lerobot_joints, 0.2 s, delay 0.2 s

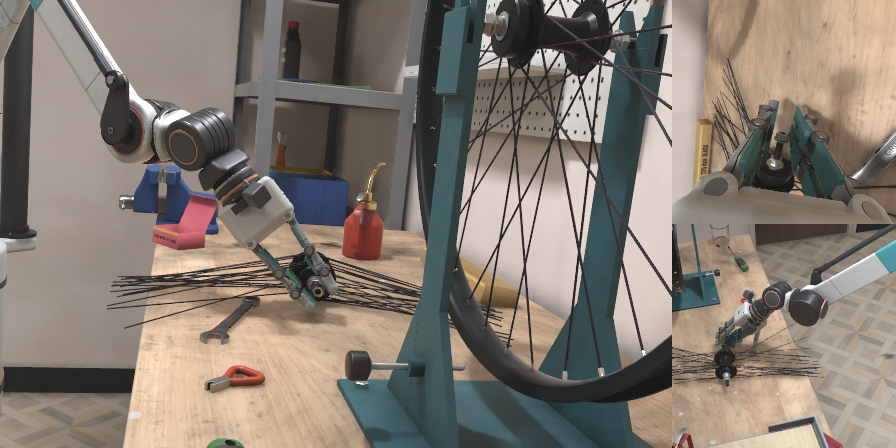R joints -4 33 134 19 50 -129, 793 111 42, 63 29 -72, -56 -47 -68, 23. Torso joints 18. Camera 1302 -673 275, -52 84 -15, 84 54 10
{"j1.pos": -3.7, "j2.pos": 33.3, "j3.pos": 134.3, "j4.pos": 18.7, "j5.pos": 49.8, "j6.pos": -129.1, "grip.pos": 19, "t1.pos": 18.2}

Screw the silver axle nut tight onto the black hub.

{"j1.pos": 0.4, "j2.pos": 39.2, "j3.pos": 150.5, "j4.pos": 50.5, "j5.pos": 35.4, "j6.pos": -150.3, "grip.pos": 0, "t1.pos": 18.2}
